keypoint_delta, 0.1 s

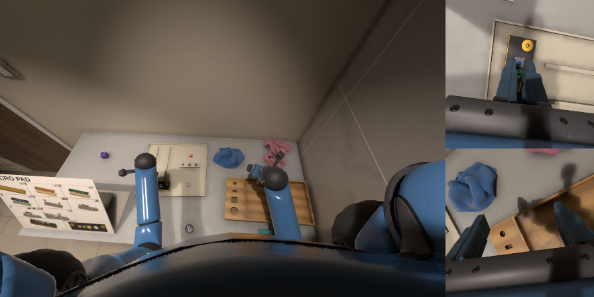R 163 678 310, 2 87 50, 92 18 -34, 94. L -367 776 298, -34 94 0, 0 0 100, 13. Base. Camera 840, 0 84 54, 100 0 0

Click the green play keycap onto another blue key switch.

R500500500 L500506500500501487500501513 B500500500
